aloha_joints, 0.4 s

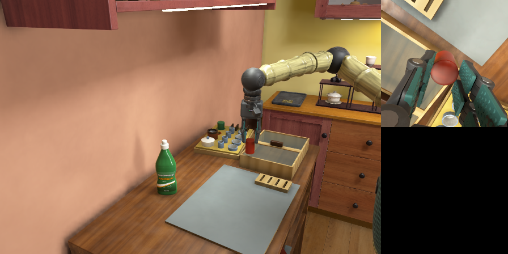R joints 111 43 78 114 106 87 -41, 651 -115 904, -1 1 -100, 94 35 -1, 35. Torso joints 464. Camera 224 939 1408, 52 -77 -38, -83 -55 -2
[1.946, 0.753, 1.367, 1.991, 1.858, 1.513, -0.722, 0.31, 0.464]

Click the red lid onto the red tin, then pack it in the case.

[1.919, 0.781, 1.358, 1.804, 1.826, 1.552, -0.929, 0.23, 0.463]
